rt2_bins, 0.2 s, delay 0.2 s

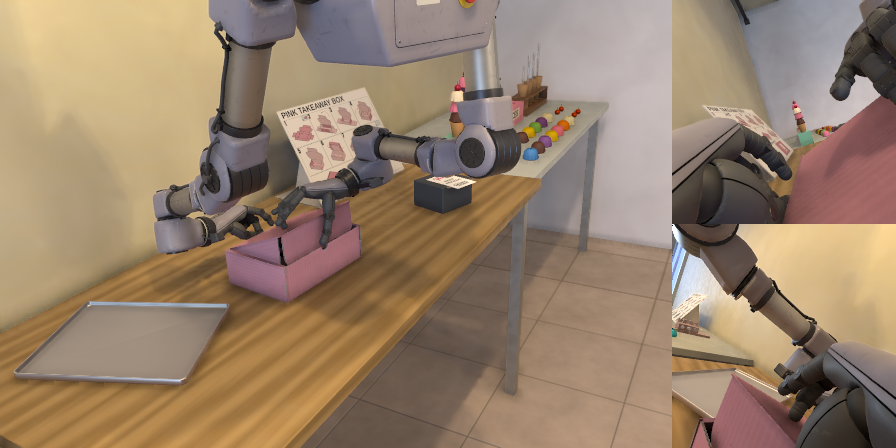R 297 -13 901, -4 63 -78, 49 69 53, 83, tips 13 -9 123, 25 98 127, 5 79 126, -13 76 124, -40 102 103. L 442 -12 846, -14 -68 -72, -35 71 -61, 0, tips 17 -54 120, 24 -87 126, 5 -45 122, -12 -41 60, -27 -39 55. Base. Camera -645 733 1387, 69 -62 -37, -69 -73 -6

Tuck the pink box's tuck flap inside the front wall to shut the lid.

0 126 128 128 128 128 128 74 128 128 128 128 128 128 128 128 128 128 128 128 128 128 128 128 128 128 128 128 128 241 128 128 128 128 128 128 128 128 128 128 128 128 128 128 128 128 128 128
